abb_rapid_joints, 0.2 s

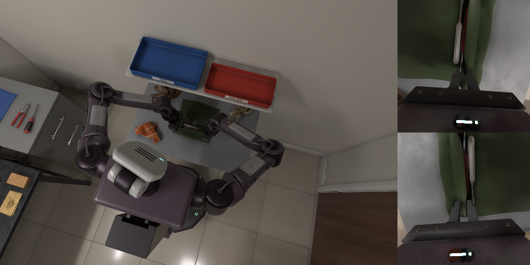R joints 69 39 -104 99 -54 -17 55, 416 -105 791, 6 18 -98, 100 -2 5, 16. L joints 78 28 -115 96 -50 -12 63, 425 58 794, 5 -18 -98, -100 2 -5, 16. Torso joints 779. Base. Camera 66 -163 2041, 27 8 -96, 27 -96 0
T_ROB_R: MoveAbsJ [69.1,38.9,-104.4,99.4,-54.0,-17.5,55.2], vmax, fine, tool0;
T_ROB_R: g_MoveTo 16.4;
T_ROB_L: MoveAbsJ [78.1,27.6,-115.2,95.8,-49.5,-12.1,63.4], vmax, fine, tool0;
T_ROB_L: g_MoveTo 15.8;
Set_torso [778.9];
Set_base [0.0,0.0,0.0];

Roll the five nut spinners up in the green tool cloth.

T_ROB_R: MoveAbsJ [69.2,39.0,-104.4,99.5,-53.4,-18.4,54.9], vmax, fine, tool0;
T_ROB_L: MoveAbsJ [78.0,27.7,-115.3,95.7,-48.7,-13.0,62.9], vmax, fine, tool0;
